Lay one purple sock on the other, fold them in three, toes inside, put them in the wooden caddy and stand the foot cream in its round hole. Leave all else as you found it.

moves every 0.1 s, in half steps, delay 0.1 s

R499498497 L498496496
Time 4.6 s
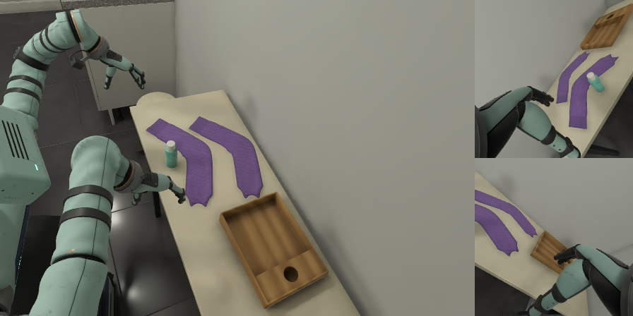C551 R480663343500600500597500522081t513490603i518589604m503590605e463618262 L441663437500600500402500478080t513510603i518411604m503410605e367665457

B501505505
B505517517
R497496505 B509532531
B511543542
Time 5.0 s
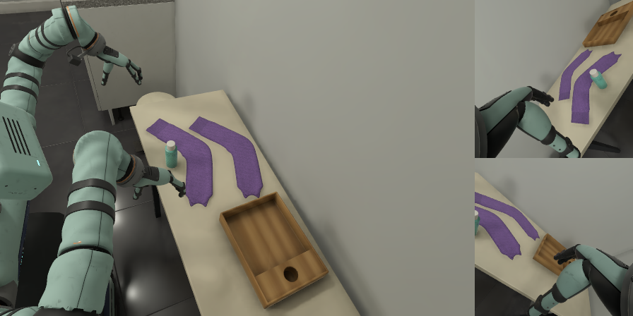C551 R480663350500600501597500526081t513490603i518589604m503590605e465618268 L437662442500600501403500474080t513510603i518411604m503410605e364665461

B512547546
L494498505 B512545544
B509536535
B505521521
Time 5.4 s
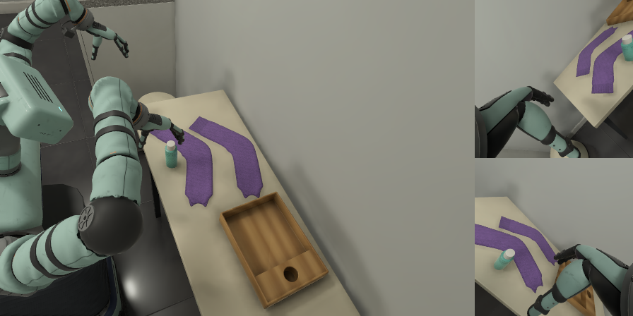C551 R474663389500600499592501538081t513490603i518589604m503590605e471618302 L420664475500600499408500462080t513510603i518411604m503410605e345665479

hold
R502498483
hold
hold
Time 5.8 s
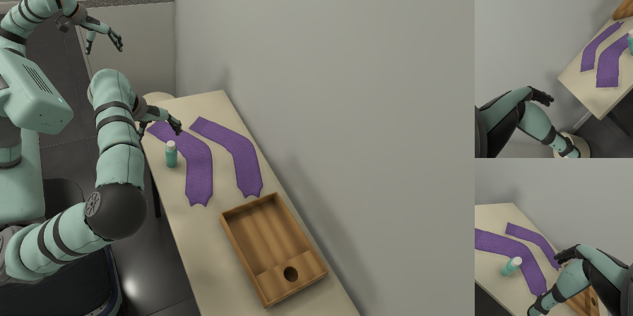C551 R473663392500600500591500540081t513490603i518589604m503590605e472618310 L417662477500600501408500460080t513510603i518411604m503410605e340665484

hold
hold
hold
hold
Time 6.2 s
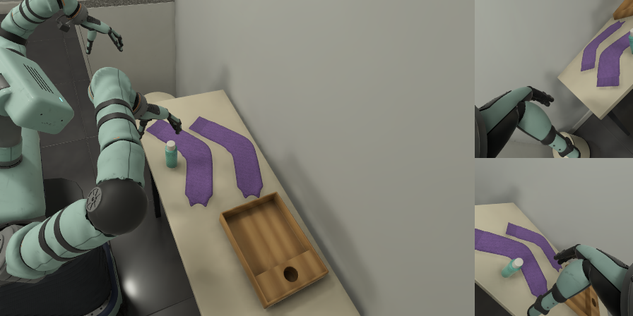C551 R473663394500600499591500540081t513490603i518589604m503590605e472618311 L416663478500600500409500460080t513510603i518411604m503410605e340665484

E493500
E470500
L497498500 E440500
E415500
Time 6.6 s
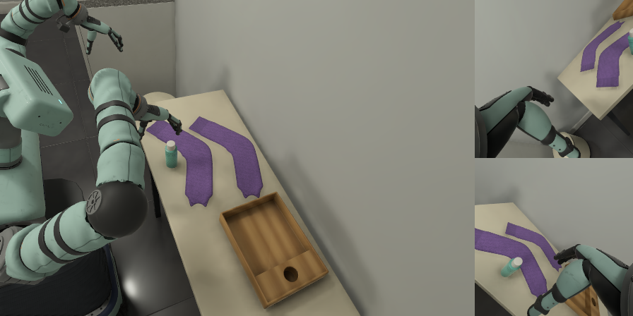C551 R473663393500600500591500540081t513490603i518589604m503590605e472618311 L417663478500600500408500460080t513510603i518411604m503410605e340665484

E407500
E422500
hold
hold
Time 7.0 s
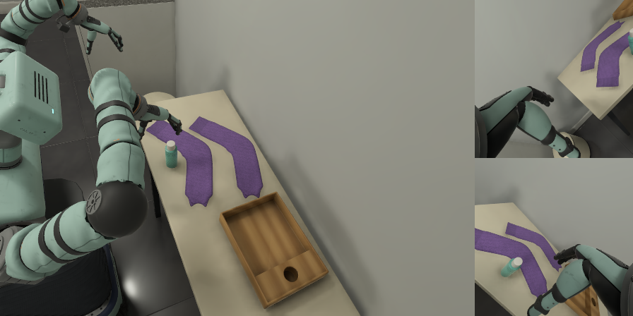C551 R473663393500600500591500540081t513490603i518589604m503590605e472618311 L416663478500600500408500460080t513510603i518411604m503410605e340665484

hold
hold
hold
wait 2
R501506504500494500500t500504501i500497501m500496500
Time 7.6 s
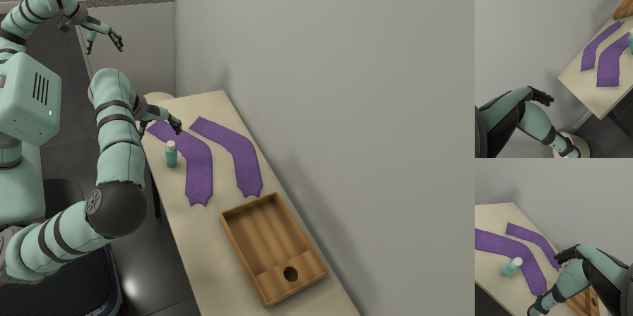C551 R473663393500600500591500540081t513490603i518589604m503590605e472618311 L416663478500600500408500460080t513510603i518411604m503410605e340665484

R504518514500488500500i500495501m500495500
R509532526500480500500t500504501m500495500
R513546537502472501500t500506500i500495500m500495500
R513556541502468501500t500505500i500496500m500495500
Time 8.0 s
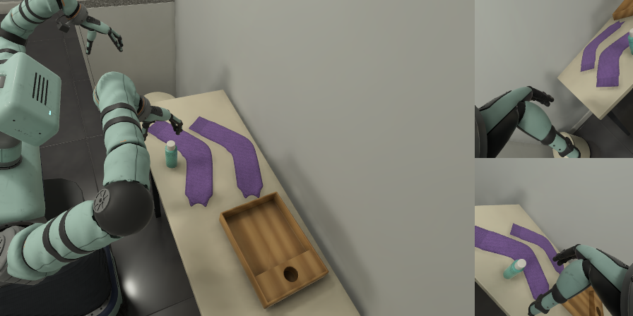C551 R474668397500600499587501549079t513493604i518584605m503585605e474621313 L416663478500600500408500460080t513510603i518411604m503410605e340665484

R513558541502470499500t500510501i500494501m500497500
R511554536502476499500t500501500i500499500m500498500
R508548529502482501500
R505534518502490501500
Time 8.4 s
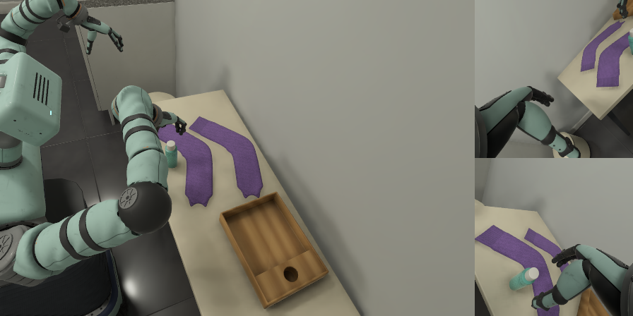C551 R477680406500600500575500566066t513501605i518579606m503581605e480630318 L417663478500600500408500460080t513510603i518411604m503410605e340665484

R504520509
R501508502
hold
hold
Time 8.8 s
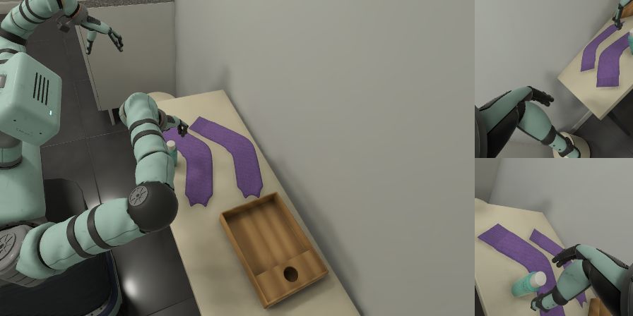C551 R478686409500600500572500569069t513499605i518580605m503580605e482634321 L416663478500600500408500460080t513510603i518411604m503410605e340665484

hold
hold
R499494498
R497494497
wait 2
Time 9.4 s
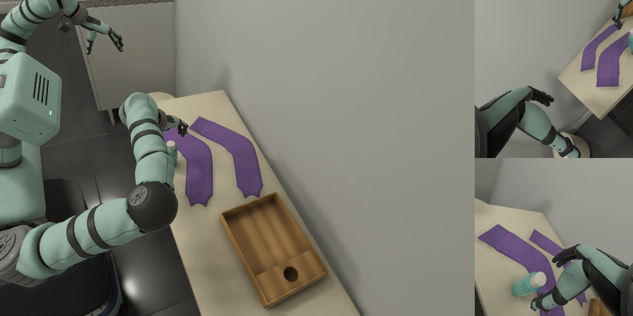C551 R478686409500600500572500569069t513499605i518580605m503580605e482633321 L416663478500600500408500460080t513510603i518411604m503410605e340665484

hold
R501504498t500505500i500495500m500495500
R501516498
R501530498m500495500
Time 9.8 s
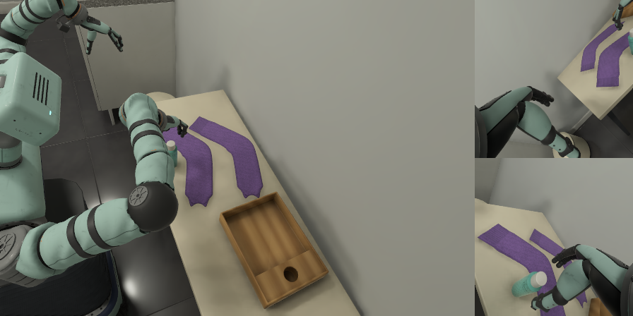C551 R478687409500600500572500569064t513501605i518577605m503578605e482634321 L416663478500600500408500460080t513510603i518411604m503410605e340665484

R500540500t500504500i500495500m500495500
R498544499t500504500m500495500
R499544498t500504500i500495500m500495500
R499536498t500504500i500495500m500495500
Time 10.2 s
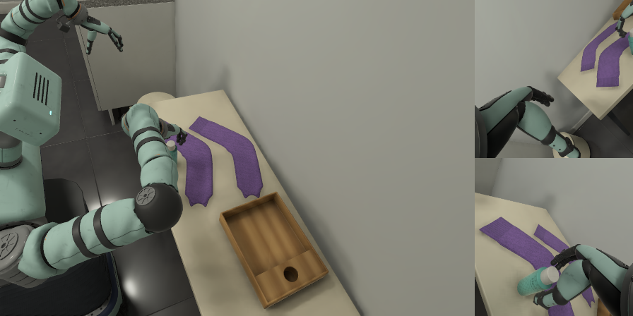C551 R478698410500600500572500569052t513506605i518571605m504571605e485639323 L416663478500600500408500460080t513510603i518411604m503410605e340665484

R499526498t500504500i500495500m500495500
R499514498t500504500i500495500m500495500
Rt500504500i500495500m500495500
Rt500504500i500495500m500495500
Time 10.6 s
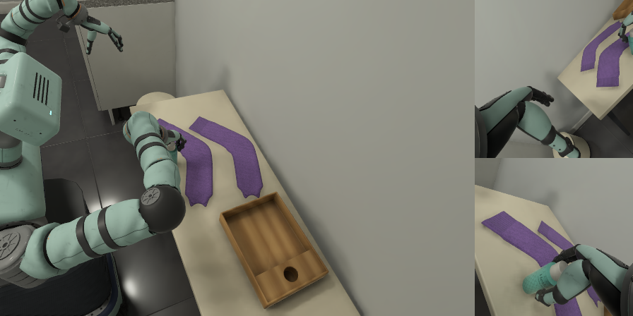C551 R478702410500600500572500570043t513510605i518566605m504566605e485641324 L416663478500600500408500460080t513510603i518411604m503410605e340665484

Rt500504500i500495500m500495500
Rt500504500i500494500m500495500
Rt500504500i500494500m500495500
Rt499500500i500499500m500495500
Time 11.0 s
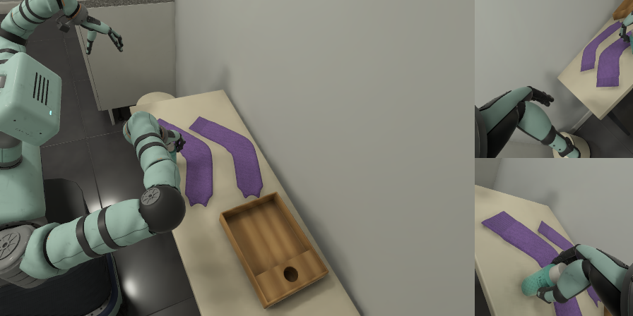C551 R478702410500600500572500570034t513514605i518561606m504560605e485641324 L416663478500600500408500460080t513510603i518411604m503410605e340665484

Rt500505499i500497499m500499499
Rt501514498i500492498m500498499
Rt502522496i499487497m500495498
Rt502522495i499487497m500494498
Rt502522495i499485496m500492498
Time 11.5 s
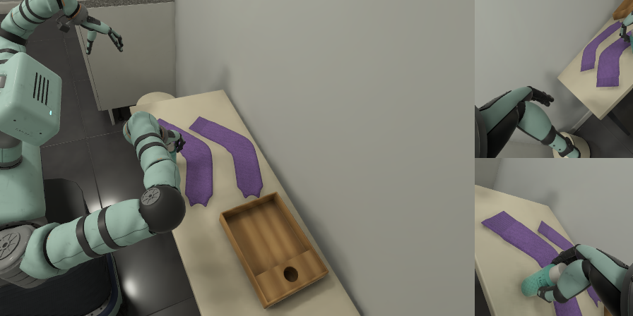C551 R478702410500600500572500569032t513515605i518560605m503559605e485641324 L416663478500600500408500460080t513510603i518411604m503410605e340665484

hold
Ri500484496
hold
hold
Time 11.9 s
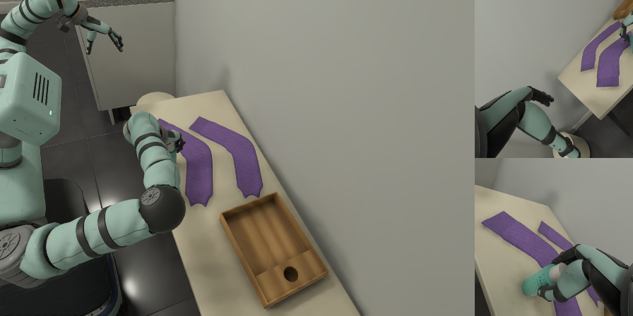C551 R478702410500600500572500569031t513516605i518560606m503559605e485641324 L416663478500600500408500460080t513510603i518411604m503410605e340665484

R501488496
R502476492
R506462477
R513454460
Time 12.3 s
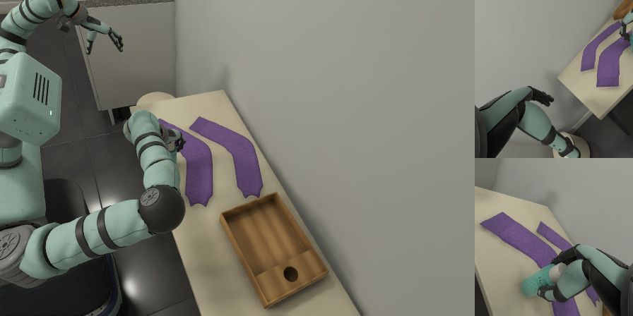C551 R478700409500600500572500569031t513515605i518559606m503558605e485640323 L417663478500600500408500460080t513510603i518411604m503410605e340665484

R526456439500502500500
R535466420498504499500
R538480409498506499500
R542490404500508500500
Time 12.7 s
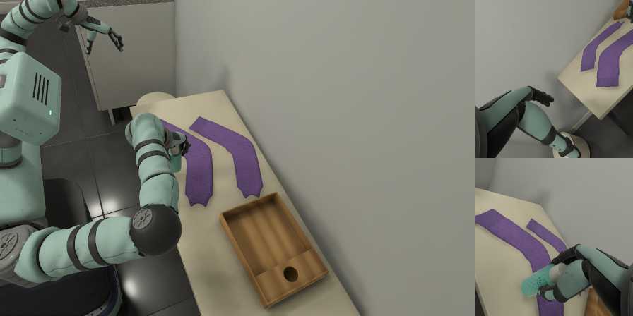C551 R484692397500600500573500569031t513515605i518559606m503558605e485637308 L416663478500600500408500460080t513510603i518411604m503410605e340665484

R543496400500508500500
R543496398498508499500
R543498398498508499500
R543498400498508499500
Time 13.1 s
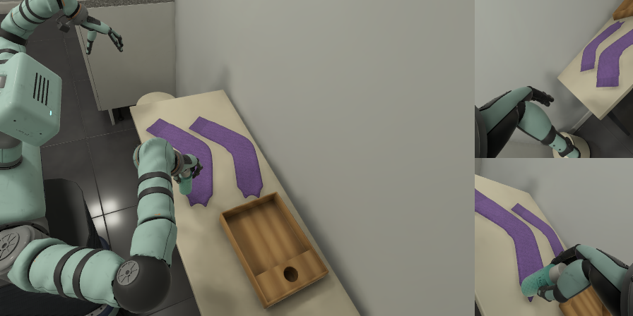C551 R494691376500600501577499564031t513515605i518559606m503558605e482639286 L416663478500600500408500460080t513510603i518411604m503410605e340666484

R543498400498510501500
R543498400498510501500
R543496400500508500500
R543498400500508500500
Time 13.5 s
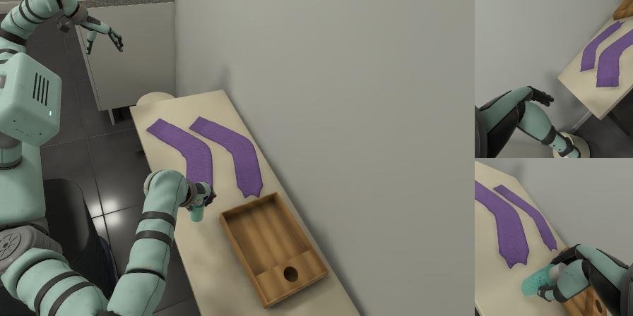C551 R505691355500600500581500559031t513515605i518559606m503558605e474644266 L416663478500600500408500460080t513510603i518411604m503410605e340666484

R542502404498508499500
R538506411498508499500
R532516424
R526528437498504499500
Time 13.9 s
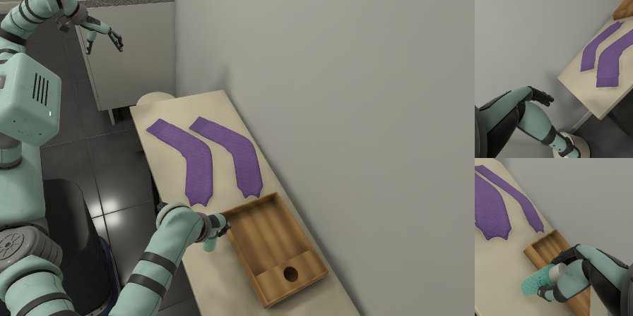C551 R515692334500600500584500554031t513515605i518559606m503558605e464650253 L417663478500600500408500460080t513510603i518411604m503410605e340666484

R519530453
R511528470
R504524485
R500516494
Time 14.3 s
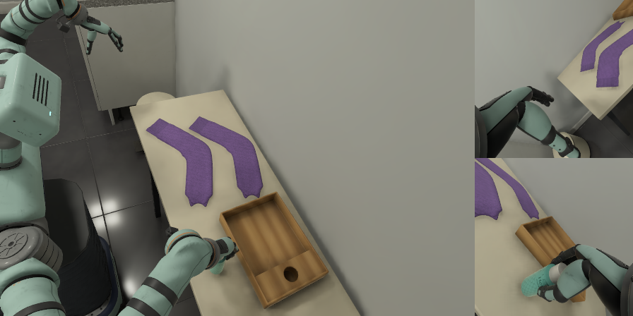C551 R520699324500600500585500553031t513515605i518559606m503558605e459652248 L417663478500600500408500460080t513510603i518411604m503410605e340666484

R498508499
R498504499
hold
hold
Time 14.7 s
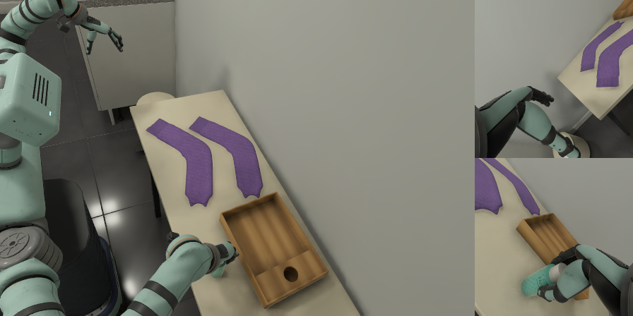C551 R520702323500600500585500553031t513515605i518559606m503558605e459653248 L417663478500600500408500460080t513510603i518411604m503410605e340666484

hold
L500498500
L502500501498498499500
L505504504494496498500
L511510505492496498500e511510505
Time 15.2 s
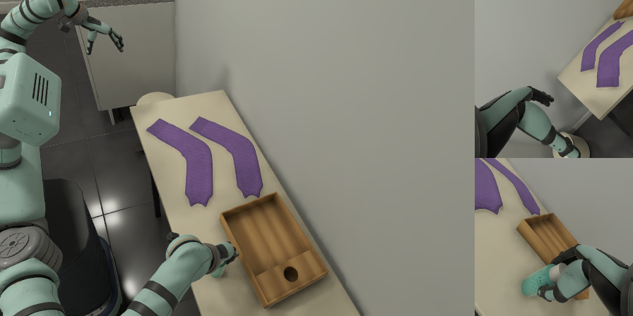C551 R520702323500600500585500553031t513515605i518559606m503558605e459653248 L417663478500600499409500459080t513510603i518411604m503410605e340665484

L515516506492494498500e514518508
L521520508491492495500e515516506
L525522507487492494500e521520508
L532526505487492496500e522524510
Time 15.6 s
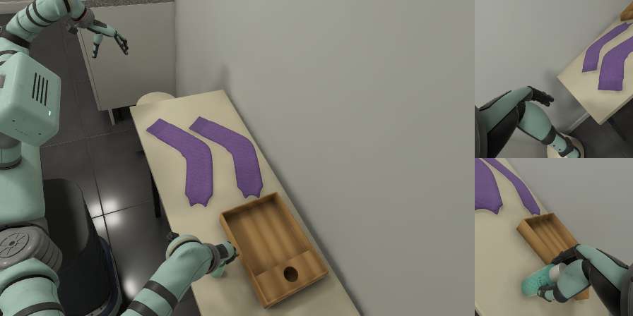C551 R520702323500600500585500553031t513515605i518559606m503558605e459653248 L421667480502600493411499455080t513510603i518411604m503410605e342669485

L539532503487492496500e530522511
L546534498485492496500e534524512
Re503502503 L554536494484494498500e540524511
L560538488484494498500e549524510
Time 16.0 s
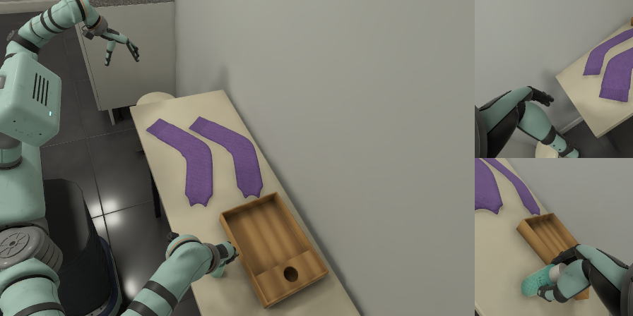C551 R520702323500600500585500553031t513515605i518559606m503558605e459653248 L430675480505598482414496450080t513510603i518411604m503410605e348674487

L566538481487496496500e551524510
L568538471488498497500e560520509
L572538464490498499500e564516508
L576532457492500500500e569508505
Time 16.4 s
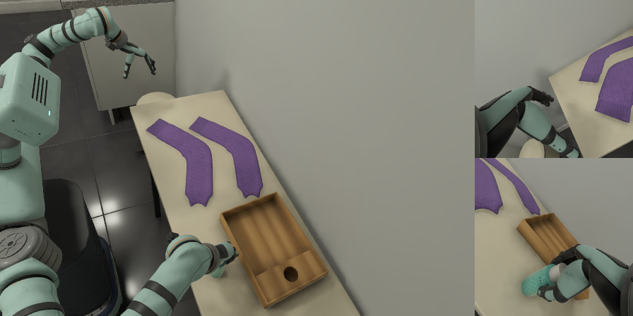C551 R520702323500600499585500553031t513515605i519559606m503558605e459653248 L445684477507596472415491448080t513510603i518411604m503410605e359678490

L574530450e570498501
L571528445498502499500e571490497
L568524444502502501500e570484495
L563522445506502500500e567476492
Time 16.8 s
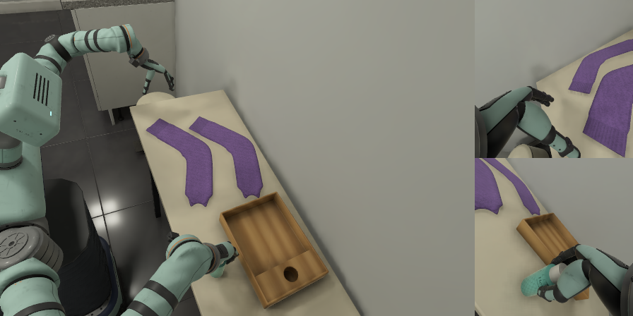C551 R520702323500600499585500553031t513515605i519559606m503558605e459653248 L462691467505595468415487449080t513510603i518411604m503410605e374676491

L556518447511504499500e566470487
L548514453513504497500e558464485
L542512460515502498500e550456483
L536508469515500498500e545456481
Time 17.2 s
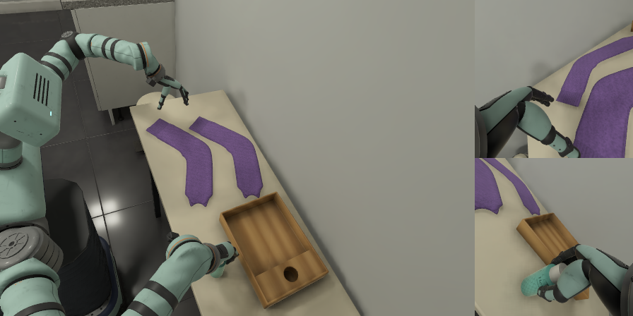C551 R520702323500600500585500553031t513515605i519559606m503558605e459653248 L475697456503597476414490450080t513510603i518411604m503410605e388669489

L529504477518500497500e539456480
L524502488518500497500e531452480
L520500495518500497500e524452480
L515496500518498497500e522460481
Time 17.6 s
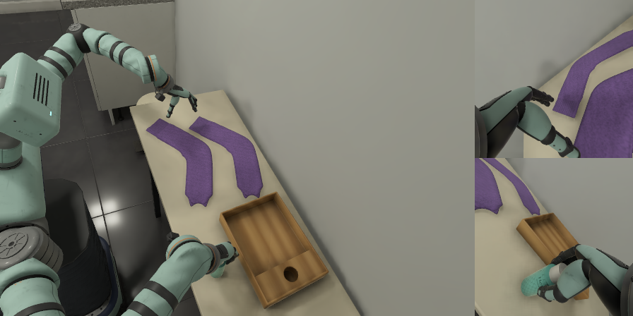C551 R520702323500600500585500553031t513515605i519559606m503558605e459653248 L483699452504599488414497449080t513510603i518411604m503410605e396658485

L512494503516498496500e519470485
L509494505512498495500e511472484
Rt502522494i498485495m501492497 L505494505509498496500e505474489
L503494505509500498500
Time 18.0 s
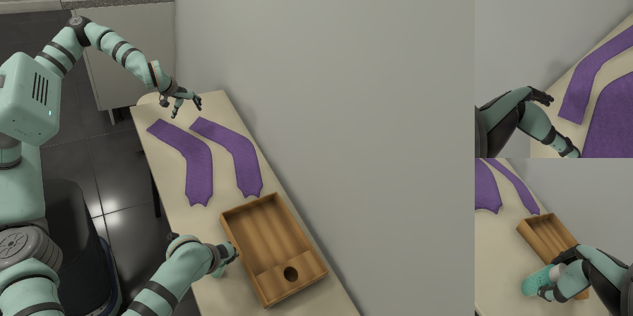C551 R520702323500600500585500553031t513515605i519559606m503558605e459652248 L486699453506600500415505448080t513510603i518411604m503410605e399650481

L501494504e504490495
hold
hold
L498496499
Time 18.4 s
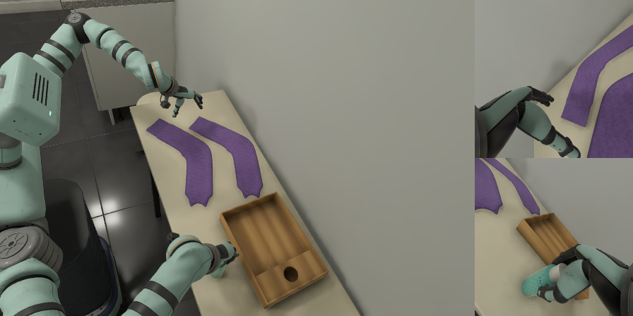C551 R520702323500600500585500553031t513515605i517559605m504558605e459652248 L487698454507600504415508449080t513510603i518411604m503410605e400647480

hold
hold
L496494501
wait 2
L498496499
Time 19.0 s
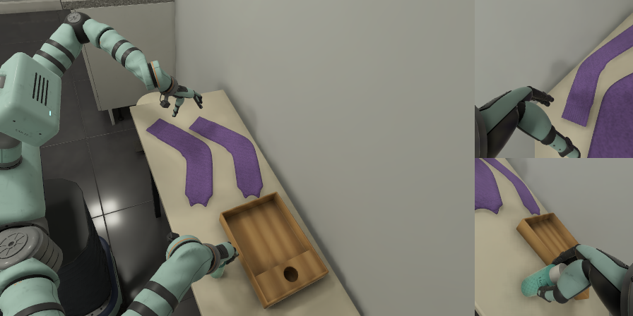C551 R520702323500600500585500553031t513515604i517559605m504558605e459652248 L487698454507600504415508449080t513510603i518411604m503410605e399647480

hold
Rt501517496i500489497m500495498
Rt500506499i500496499m500498499
Rt500499500i500501500m500501500
Rt500499500i500501500m500501500
Rt500499500i500502500m500502500
Rt500498500i500502500m500502500
Rt500495500i500506500m500507500
Rt500490500i500511500m500512500
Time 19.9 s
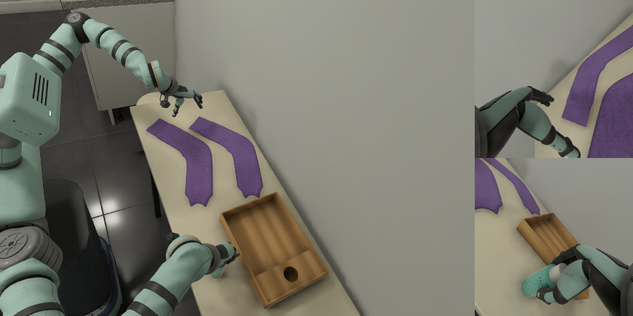C551 R520702323500600500585500553037t513512604i517562605m503561605e459652248 L487697454507600504415508449080t513510603i518411604m503410605e399647480

Rt500494500m500511500
hold
hold
hold
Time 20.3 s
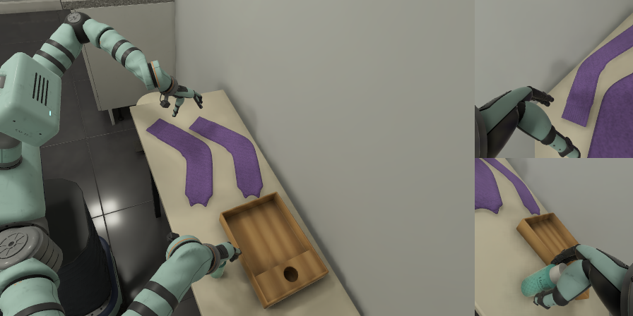C551 R520702323500600500585500553055t513505605i517573605m503573605e459652248 L487697454507600504415508448080t513510603i518411604m503410605e399647480

hold
R498486501t500501500
R498472501
R498456501
R499442504
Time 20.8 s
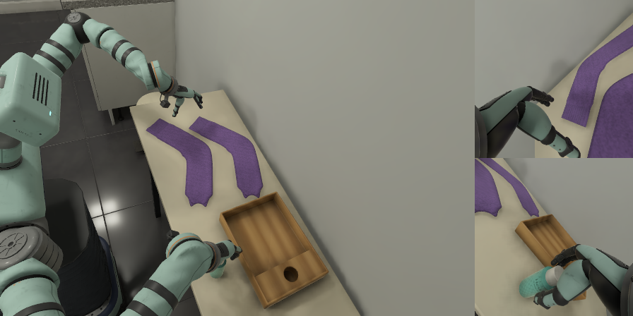C551 R520698323500600500585500553054t513506604i517573605m503573605e459652248 L487698454507600504415507448080t513510603i518411604m503410605e399647480

R503442519
R510450540
R516466563500498500500 L498498501500498500500
R521482581501498498500
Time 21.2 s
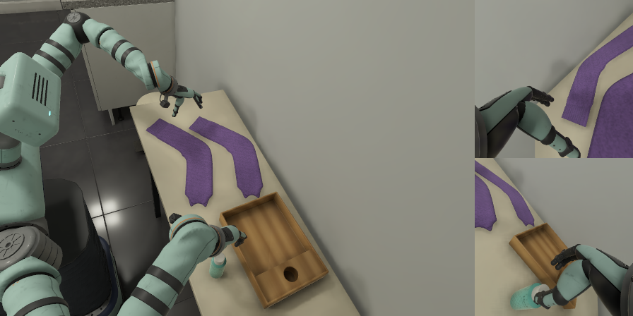C551 R522687331500600500585500553054t513506604i517573605m503573605e465649254 L486697454507600504415508448080t513510603i518411604m503410605e400647480

R523498589501498496500e558478566
R522508593504498495500
R522514593504496495500
R524518594504496495500
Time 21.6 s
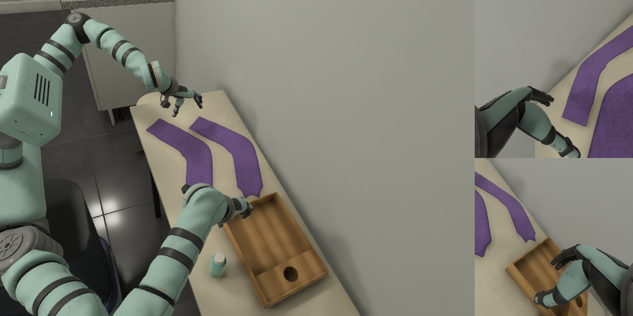C551 R527688349502600501584498555054t513506604i517573605m503573605e474646265 L487698454506600504415508448080t513510603i518411604m503410605e400647480

R523518594504496495500
R523518596504496495500
R522518591504498495500
R520516583504498495500
